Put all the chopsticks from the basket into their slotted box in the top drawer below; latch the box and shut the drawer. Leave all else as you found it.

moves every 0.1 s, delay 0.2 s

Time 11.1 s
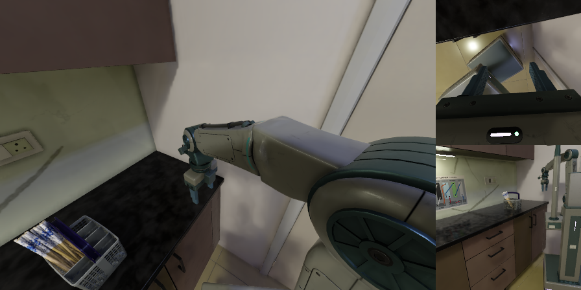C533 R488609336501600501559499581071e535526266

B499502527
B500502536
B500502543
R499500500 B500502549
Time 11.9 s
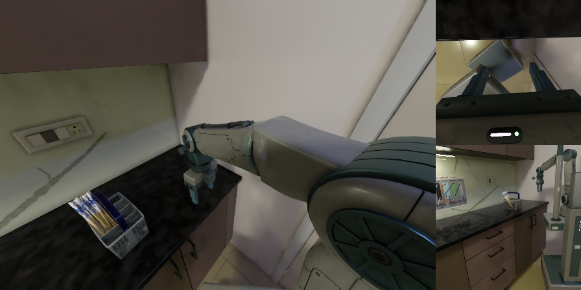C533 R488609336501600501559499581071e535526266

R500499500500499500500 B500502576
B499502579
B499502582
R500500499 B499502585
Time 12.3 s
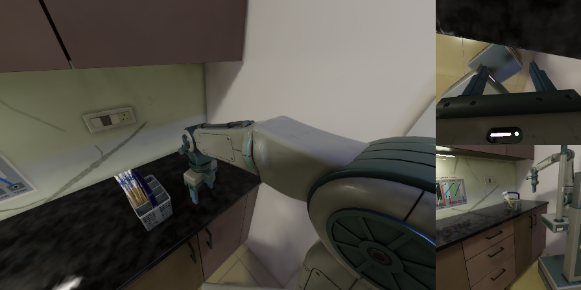C533 R488609336501600501558499581071e535526266

B500502587
B499502586
B498503585
B498503584
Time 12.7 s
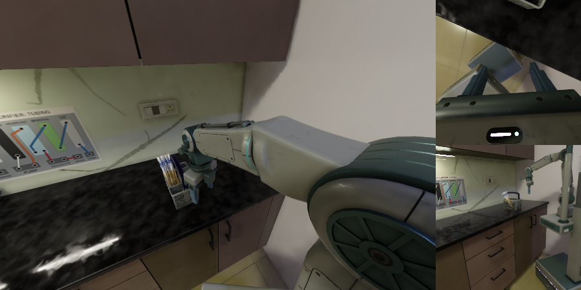C533 R488609336501600501558499581071e535526266

R500500500 B498503584
B498503581
B497503577
B497503573
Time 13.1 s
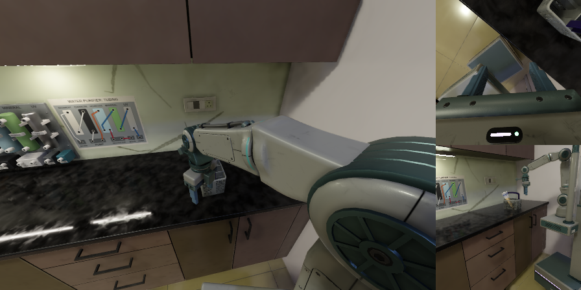C533 R488609336501600501558499581071e536526266

B498503568
B498503563
B498504555
R501500500 B498504548
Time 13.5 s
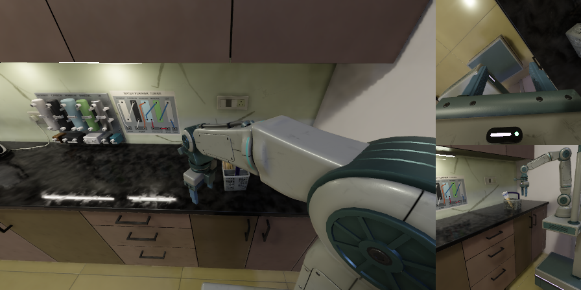C533 R488609336501600501558499581071e535526266

B499504542
B499504535
B499504526
R501500500 B499504517
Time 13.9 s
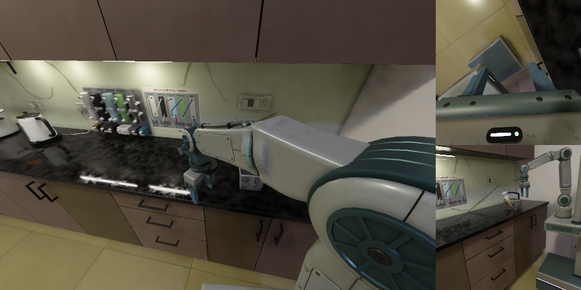C533 R488609336501600501558499581071e535526266

R501500501500501500500 B500504509
R501500501
hold
hold
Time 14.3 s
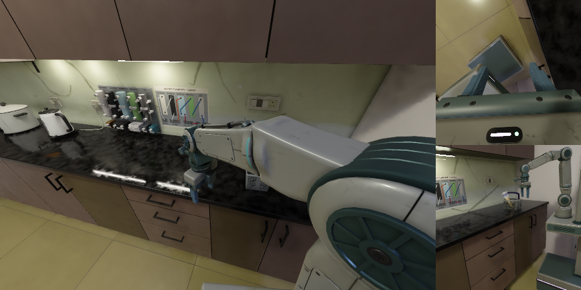C533 R488609337501600501559499581071e535526266

hold
hold
R494505502502499499497 B500500500
R487511503505498498496
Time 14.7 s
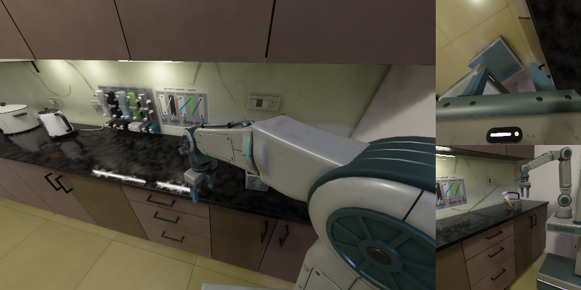C533 R488609337501600501559499581071e535526266

R478519506508496496500
R471525508510495495500
R466530510512495495500
R463531510513494495495
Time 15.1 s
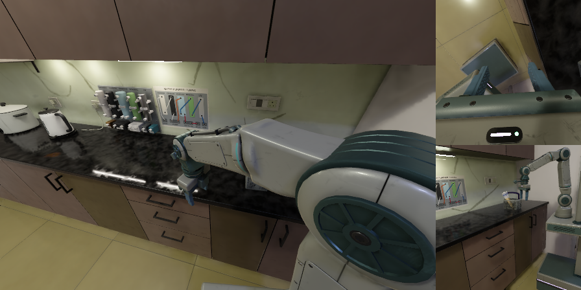C533 R481614339505599509555490583067e534527270

R462531509514494494500
R461532510514494494500
R461532510513494494500
R462531510513494494495
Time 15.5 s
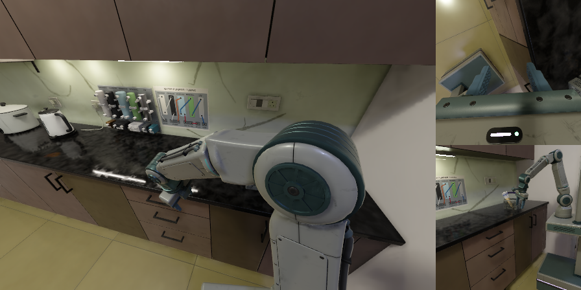C533 R464629343512594531545467583062e523532286

R462531510514494494500
R462530510514493494500
R462530511514493494500
R462530511514494494496
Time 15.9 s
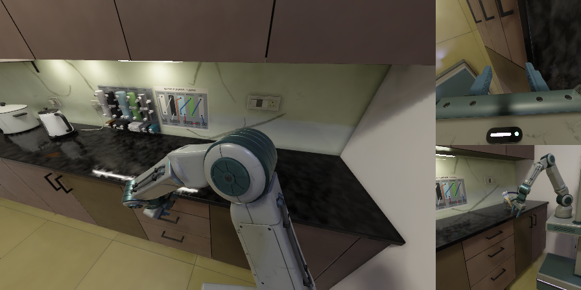C533 R449641347516587547536450579057e510538295

R462530511514494494500
R462530511514494494500
R466527510513494495500
R470523508511495495497
